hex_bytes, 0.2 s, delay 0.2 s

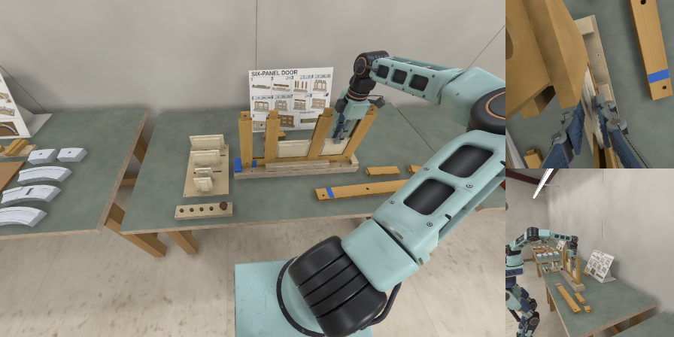R 337 542 574, 0 100 0, 8 0 -100, 19. Base. Camera 727, 0 79 61, 100 0 0

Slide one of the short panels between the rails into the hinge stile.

7F9818754800800800DCA800800800
